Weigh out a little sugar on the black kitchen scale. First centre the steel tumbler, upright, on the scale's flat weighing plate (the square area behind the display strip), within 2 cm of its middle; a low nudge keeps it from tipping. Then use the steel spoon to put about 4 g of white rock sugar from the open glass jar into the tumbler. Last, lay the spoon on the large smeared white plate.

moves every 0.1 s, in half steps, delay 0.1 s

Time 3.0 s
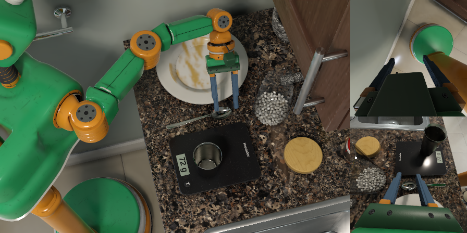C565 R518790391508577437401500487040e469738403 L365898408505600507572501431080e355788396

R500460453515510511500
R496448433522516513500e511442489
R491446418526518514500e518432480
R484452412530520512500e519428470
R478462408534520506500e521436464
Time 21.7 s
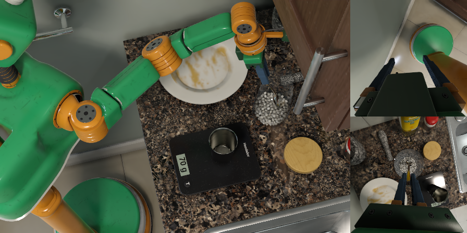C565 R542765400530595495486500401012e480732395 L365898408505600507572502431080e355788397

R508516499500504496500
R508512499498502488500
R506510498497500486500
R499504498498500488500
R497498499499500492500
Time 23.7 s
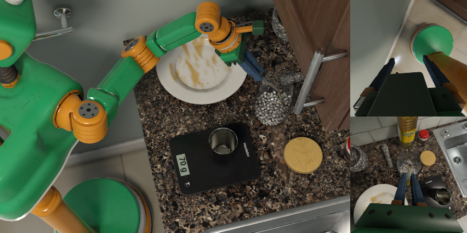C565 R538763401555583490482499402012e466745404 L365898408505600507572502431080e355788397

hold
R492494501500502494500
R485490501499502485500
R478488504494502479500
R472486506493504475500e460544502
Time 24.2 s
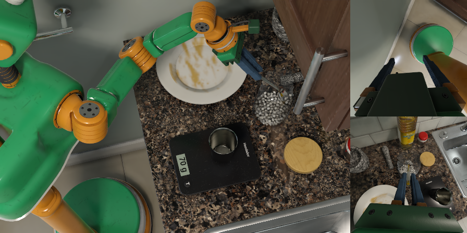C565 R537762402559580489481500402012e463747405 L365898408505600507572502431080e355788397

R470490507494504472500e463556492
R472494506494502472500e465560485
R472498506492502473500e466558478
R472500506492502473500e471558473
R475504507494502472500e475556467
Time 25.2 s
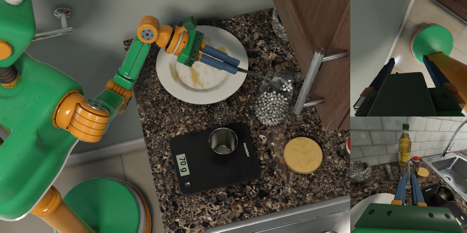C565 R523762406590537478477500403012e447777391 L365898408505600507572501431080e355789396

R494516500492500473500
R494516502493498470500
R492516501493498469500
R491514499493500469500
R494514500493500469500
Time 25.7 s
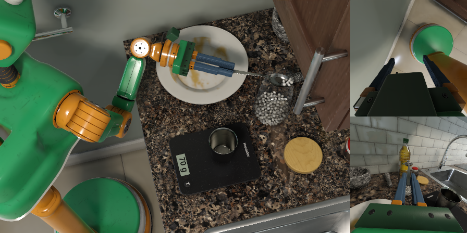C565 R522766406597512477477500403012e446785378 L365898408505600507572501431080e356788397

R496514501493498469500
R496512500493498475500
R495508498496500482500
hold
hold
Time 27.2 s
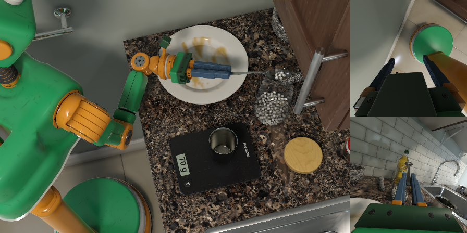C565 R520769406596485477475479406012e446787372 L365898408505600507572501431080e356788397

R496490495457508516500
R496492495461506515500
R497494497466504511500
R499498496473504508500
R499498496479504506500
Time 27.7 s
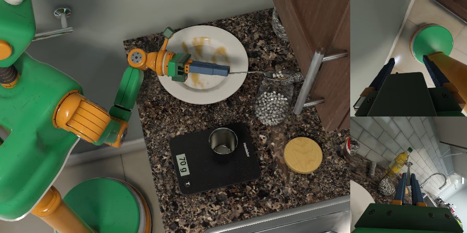C565 R519766405597491477477437426012e444787374 L365898408505600507572501431080e356788397

R499498498482502503500
R499498498484502502500
R499500498490500502500
R499500498506498498500
R499500498522496492500
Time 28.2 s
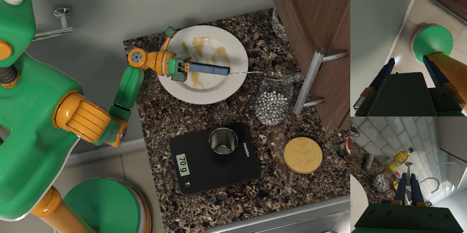C565 R519766405597491476478425437012e443787374 L365898408505600507572501431080e356788397

R500502500537494486500
R501504502549492482500
R501502502553492482500
R500502500553492482500
R500502500553492482500
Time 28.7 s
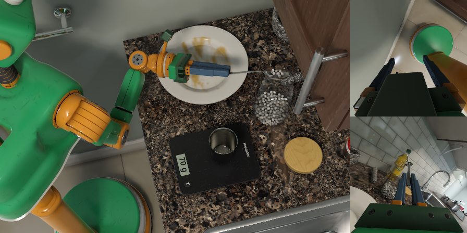C565 R519767406597487478474455414012e444787373 L365898408505600507572501431080e356788397

R502502499551492481500
R502502499541494485500
R500502500529496491500
R497500499515498494500
R497500499506498498500
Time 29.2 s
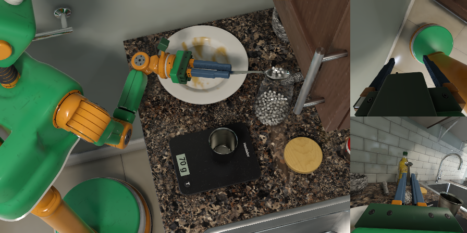C565 R520768406596483477476497403012e446787373 L365898408505600507572501431080e356788397

hold
hold
hold
hold
hold
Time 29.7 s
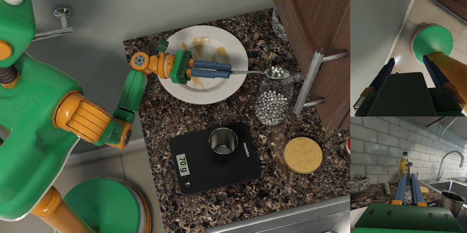C565 R520768406596483477477500403012e446787372 L365898408505600507572501431080e356788397

R501500497
hold
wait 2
R486500492501500497500
R473502485500500496500
R453504473500498494500
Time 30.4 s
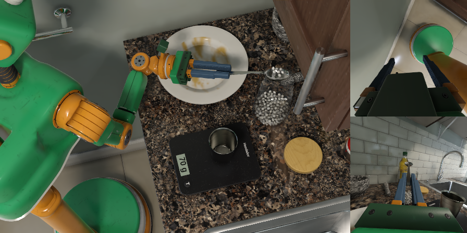C565 R520768406596483477477500403012e446787372 L365898408505600507572501431080e356788397

R438506461500498494500
R432506451497500497500e466508442
R433508446492502501500
R437516440489508506500
R440522437491514510500
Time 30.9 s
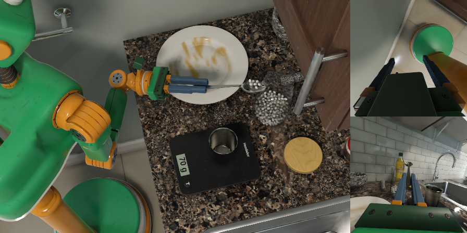C565 R503770395596480479479498402012e436789358 L365898408505600507572501431080e355788397

R441528439500516506500
R443532444510518503500
R452528456522514501500
R463518469533510498500
R479506484543504495500
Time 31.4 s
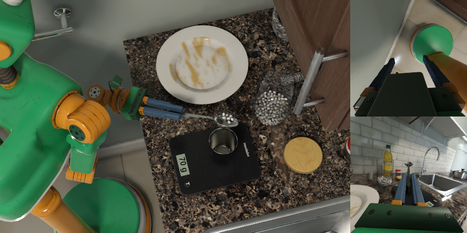C565 R489777381594486468468498405012e426787349 L365898408505600507572501431080e355788397

R492498496548498493500
R498492501553496493500
R501490502553498493500
R501490502552498491500
R501490502552498489500
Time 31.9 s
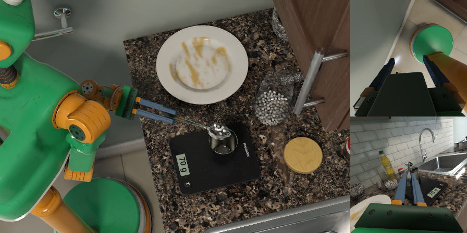C565 R485777378593499463467544416012e425787350 L365898408505600507572501431080e355788397

R502490499552500491500
R502490499552502491500
R502488499552504491500
R502488499550504492500
R502488499550506492500e515506518
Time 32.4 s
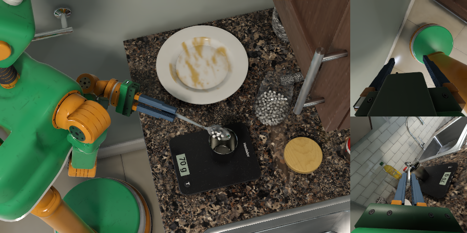C565 R485774378593510464472582450012e426787353 L365898408505600507572501431080e355788397

R502486499550508490500e521506522
R504486499550508490500
R504488499544508492500
R502490499534506494500
R502492499522504496500
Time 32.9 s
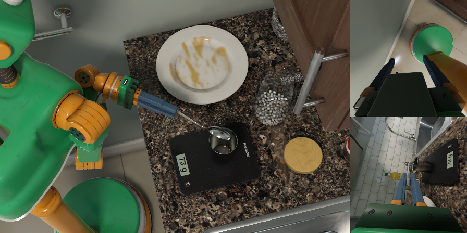C565 R486771378591520465476597491012e430788358 L365898408505600507572501431080e355788397

R501496497510502498500
hold
hold
R500500500
hold
hold
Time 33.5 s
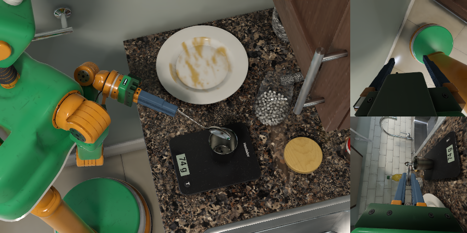C565 R486769378591523465478597505012e430788360 L365898408505600507572501431080e355788397

hold
hold
R500502500
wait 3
R502500506495494498500
R504502511485490495500e495500481
R506504521475482490500e482496468
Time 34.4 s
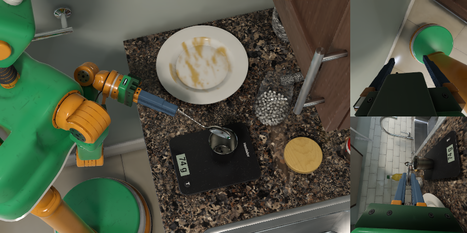C565 R486769379592522466478598503012e430788359 L365898408505600507572501431080e355788397

R505506530466476489500e476494460
R505508537461472487500e493496458
R506510538457470488500
R506510540457470488500
R506512540457470488500
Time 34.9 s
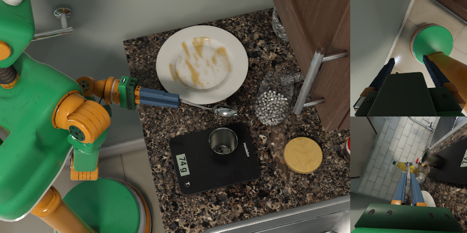C565 R488771386598504481491596472012e428788349 L365898408505600507572501431080e355789396

R506514540456470491500
R506514540454472491500
R505516541455472493500
R505518541456472495500
R505524541456476503500
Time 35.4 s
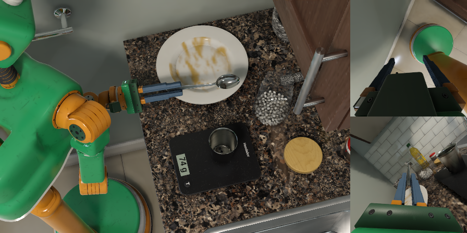C565 R489774398599492511513575436012e435787340 L365898408505600507572501431080e355789396

R505530541460480513500
R498536546460484519500
R491540550461488521500
R487542556461488515500e490510548
R484540561457488505500e498510552
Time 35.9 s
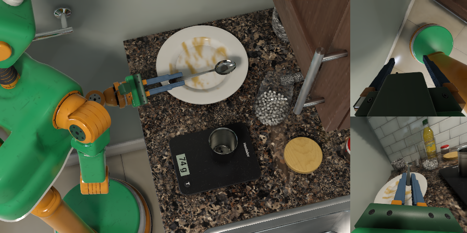C565 R489783411594513532523544413012e434788343 L365898408505600507572502431080e355789396

R484536559454486496500
R485532552455486489500
R489530538464488488500
R493530526475490490500
R494530513489494493500
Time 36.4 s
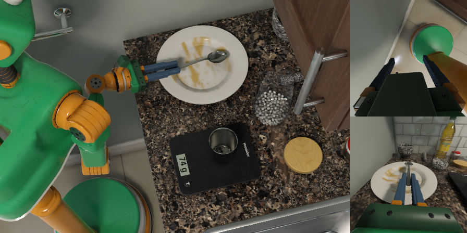C565 R485792426591522535535506406012e434789355 L365898408505600507572501431080e355788396

R496530501498498494500
R499530496500500496500
R501530497501500497500
R501522497
R499514498502500499500
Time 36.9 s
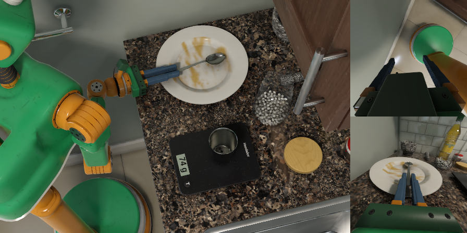C565 R485800428591518537537500407012e436789355 L365898408505600507572501431080e355788396

hold
hold
hold
hold
R500502500500500500524
hold
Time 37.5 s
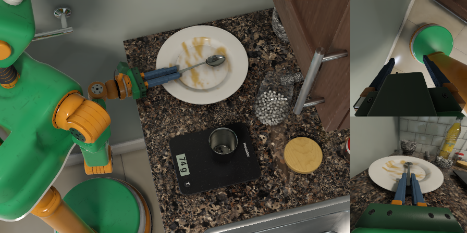C565 R485803428591517537537500407012e436789355 L365898408505600507572501431080e355788397

hold
hold
R499494496
R494482496
R487462494
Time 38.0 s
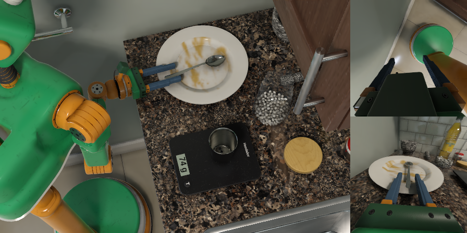C565 R484802428591517537537500407036e436789355 L365898408505600507572501431080e355788397

R480442492
R475430490e483498500
R473426491
R478432491
R484448491
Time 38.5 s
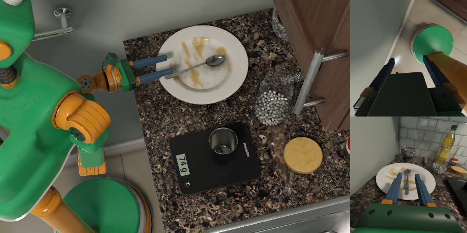C565 R479787426591518537538500407036e431789354 L365898408505600507572501431080e355789396

R490468495
hold
hold
R502500499
hold
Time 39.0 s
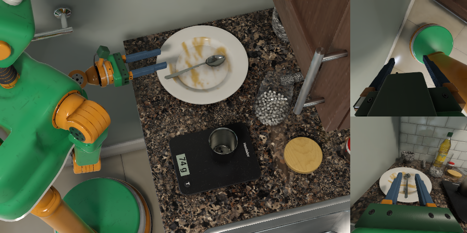C565 R476779425591518537537500407036e428788355 L365898408505600507572501431080e355789396

hold
R499500498
hold
hold
hold
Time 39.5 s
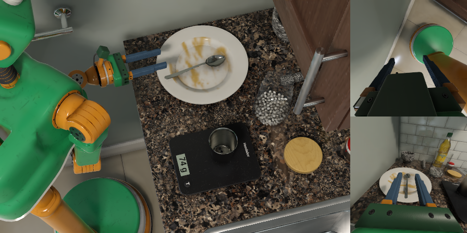C565 R476779425591517537537500407036e428788355 L365898408505600507572501431080e355789396

hold
hold
hold
hold
hold
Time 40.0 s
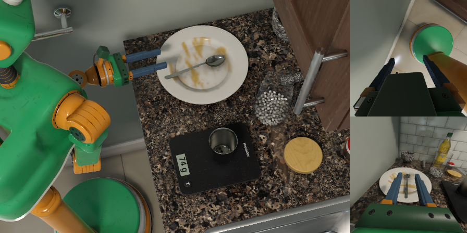C565 R476779425591517537537500407036e428788355 L365898408505600507572501431080e355789396

done
